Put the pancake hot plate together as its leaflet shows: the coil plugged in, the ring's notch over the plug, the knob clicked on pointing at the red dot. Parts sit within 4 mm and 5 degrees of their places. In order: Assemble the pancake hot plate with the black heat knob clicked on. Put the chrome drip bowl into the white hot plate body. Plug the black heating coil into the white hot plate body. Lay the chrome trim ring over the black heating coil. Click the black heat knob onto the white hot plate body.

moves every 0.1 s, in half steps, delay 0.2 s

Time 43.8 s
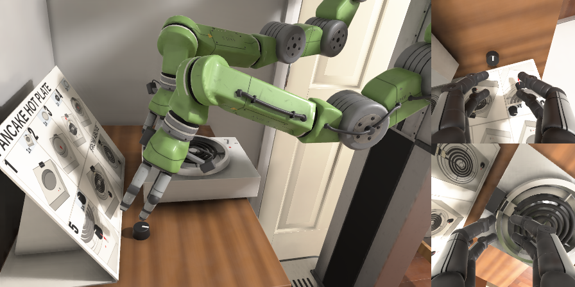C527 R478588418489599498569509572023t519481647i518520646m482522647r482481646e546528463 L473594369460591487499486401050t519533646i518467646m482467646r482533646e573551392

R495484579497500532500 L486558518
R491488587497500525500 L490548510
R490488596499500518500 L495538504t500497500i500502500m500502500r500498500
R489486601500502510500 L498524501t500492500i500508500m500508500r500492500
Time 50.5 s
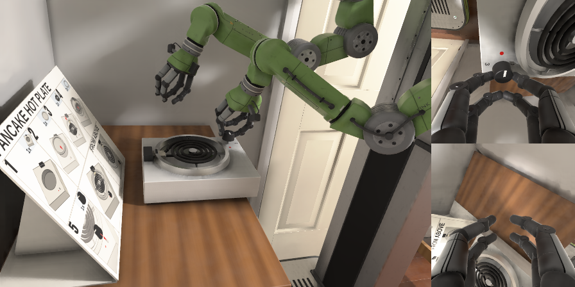C527 R469578479458591494563533571022t519481647i518520646m482519647r482481646e569541494 L517591456471591531408482466025t518520647i518479646m482494642r482506642e602561409

L502512499t500481492i500526490m500509496r500491496
L502512499t500479491i500529488m500511494r500489494
L502510499
L502506499t500479491i500530487m500511494r500488494
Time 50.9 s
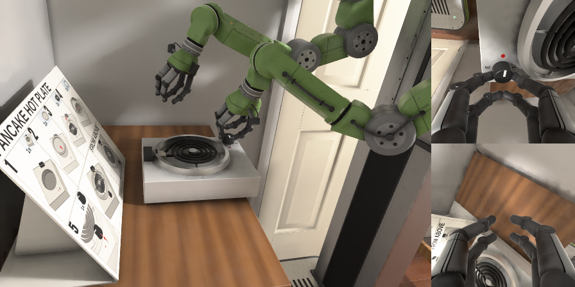C527 R469578479458591494563533571022t519481647i518520646m482519647r482481646e569541494 L517593457471591531408482466025t518520647i518479646m482494642r482506642e602561409

L503508498t500476489i500534484m500515492r500484491
Lt500473487i500539480m500519489r500480488
Lt500470484i500542476m500523485r500477485
Lt501467482i499545473m500527482r500474482
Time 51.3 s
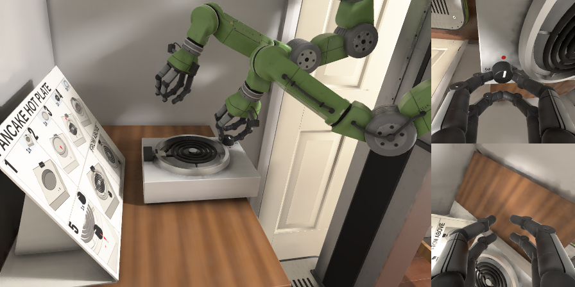C527 R470578479458591494563533571022t519481647i518520646m482519647r482481646e569541494 L517594457471590531408482466025t518519647i518479646m482494641r482505641e602561408

Li499546472r500473481
L502504496t500477490i500533485m500518489r500482489
Lt500495498i500509498m500504498r500495498
L502502496t499501500i500500501m500499500r500501500
Lt500501500i500499500m500499500r500501500
Lt500501500i500499500m500499500r500502500
Lt500502500i500498500m500498500r500502500
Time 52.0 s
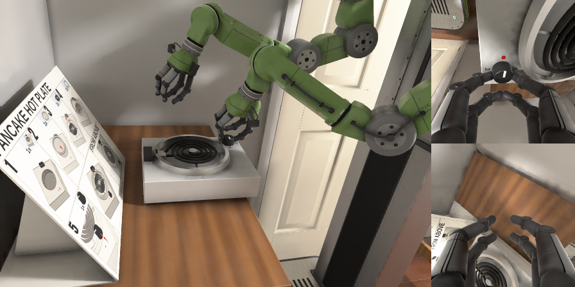C527 R470578479458591494563533571022t519481647i518520646m482519647r482481646e569541494 L517594457471591531408482466028t518521647i518477646m482493642r482506642e602561408

L503498498t500507500i500493500m500489502r500511502
L502490496t500508500i500490501m500484504r500516504
L503476490t500505500i500490501m500484504r500516504
L504460479497500502500i500497501m500489503r500512503
R502498496500498500500 L506452462492500503500i500502500m500493501
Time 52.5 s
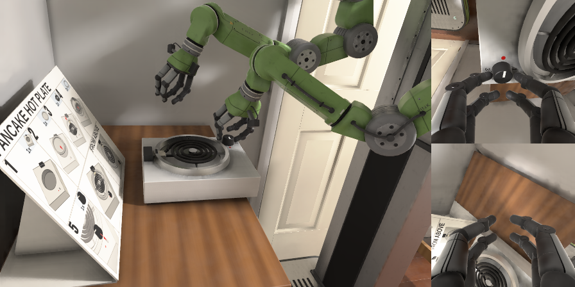C527 R469578479459591494563533571022t519481647i518520646m482519647r482481646e569541494 L517594456471591531408483466040t518527647i518472646m482484643r482516644e602561408

R502498486503496500500 L508450441488498504500i500504500
R500498470507494500500 L512454423485496504500r500502500
R494500449512490496500 L512460407482496506500i500502500
R491502432516486495500 L513468399480496507500
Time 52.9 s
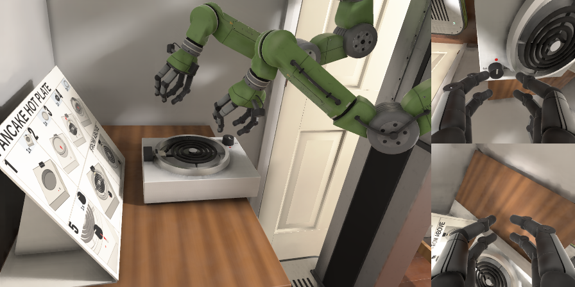C527 R469578478459591494562533572022t519481647i518520646m482519647r482481646e569541494 L518584448469591526408479466044t518529647i518469647m482473646r482527647e603559407

R487500417519482495500 L514474396482496506500
R486502410520482493500 L512476397481496505500
R486508410520480493500 L511478409481496505500
R488516416520480493500 L509482426485496504500
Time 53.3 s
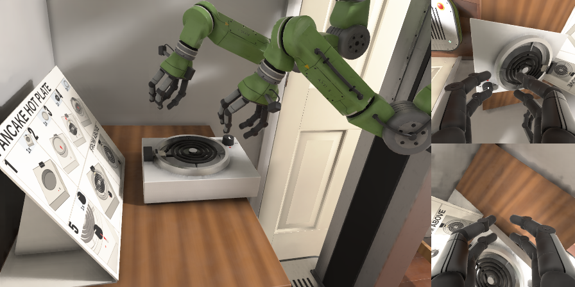C527 R467578464462592501555522581022t519481647i518520646m482519647r482481646e562538487 L520577427464592514411470467042t518529647i518471647m482472646r482528647e608557404

R492522430518482494500 L507486447490498503500
R494526449514486495500 L507492467492498503500
R497524470509490496500 L503496485
R500516487504494499500 L503498498497500500500
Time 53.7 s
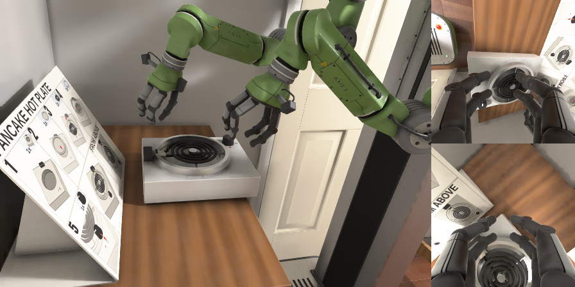C527 R464582446467594510544505590022t519481647i518520646m482519647r482481646e553533476 L522573410461592504412464468042t518529647i518471647m482472646r482528647e612556402

R502508496500496500500
R503504500500498500500
R501500502 L501500502
hold
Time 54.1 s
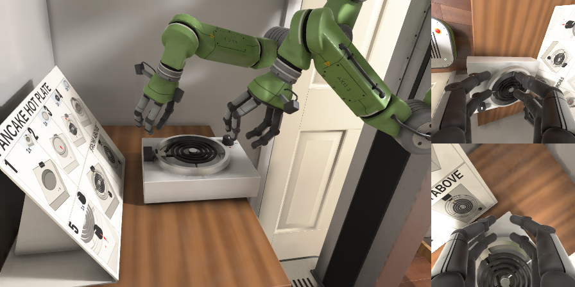C527 R464586442469594513539500592022t519481647i518520646m482519647r482481646e550532472 L522573408460592502413463469042t518529647i518471647m482472646r482528647e613556402

hold
R503508500
R504518499500498500500
R506528498
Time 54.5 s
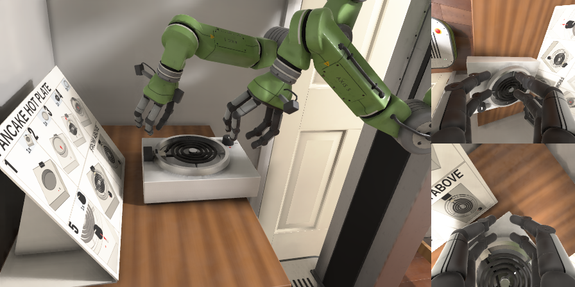C527 R464587442468594513538500592022t519481647i518519646m482519647r482481646e550532472 L522573408460592502413463469042t518529647i518471647m482472646r482528647e612556402

R509534498500498500500
R509528498
R507516500
R507506500
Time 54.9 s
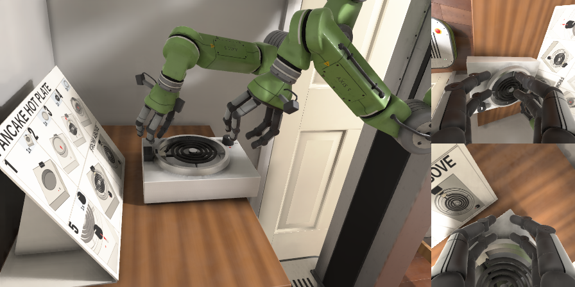C527 R465593441469594513537500593022t519481647i518520646m482519647r482481646e551535472 L522573408460592502413463469042t518529647i518471647m482472646r482528647e612556402

R509502498
R509498498
R507498500
hold
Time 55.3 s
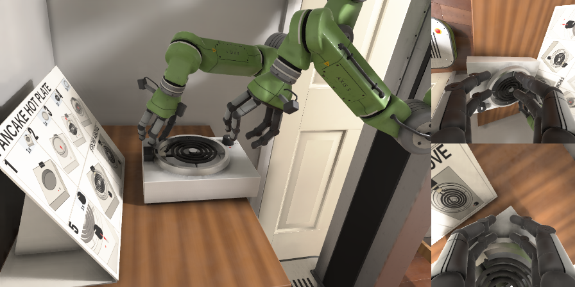C527 R466595441468594513537500593022t519481647i518520646m482519647r482481646e552536472 L522573408460592502413463469042t518529647i518471647m482472646r482528647e612556402

hold
hold
R501488504498498501500
R497476512497498502500
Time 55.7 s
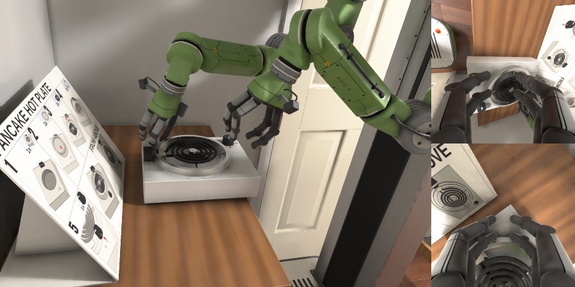C527 R466595440468594513537500593022t519481647i518520646m482519647r482481646e552536472 L522573408460592502413463469042t518529647i518471647m482472646r482528647e612556402

R495462529492500503500
R494452548489498506500
R495446569486496508500
R497446585483496511500
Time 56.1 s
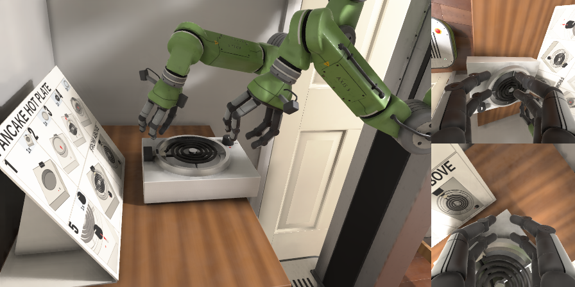C527 R465589445466594509536504593022t519481647i518519646m482519647r482481646e554536475 L522573408460592502412463469042t518529647i518471647m482472646r482528647e612556402

R500454586481496512500
R501464577483498511500
R502476559488498507500
R501486537492498503500
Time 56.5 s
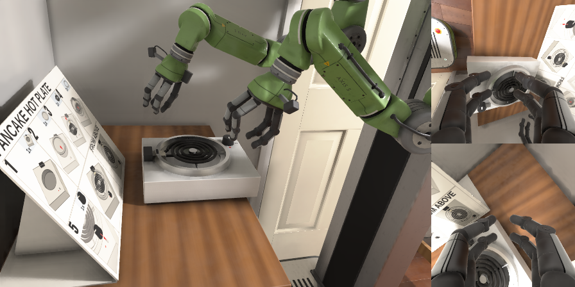C527 R464578462459591495532520593022t519481647i518519646m482519647r482481646e561538486 L522573408460592502412463469042t518529647i518471647m482472646r482528647e612556402

R501492517
hold
R503500500
hold
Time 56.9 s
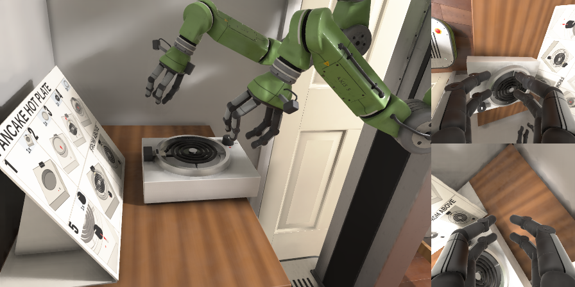C527 R464575469457590490531525592022t519481647i518519646m482519647r482481646e564539491 L522573408460592502412463469042t518529647i518471647m482472646r482528647e612556402

hold
hold
hold
hold
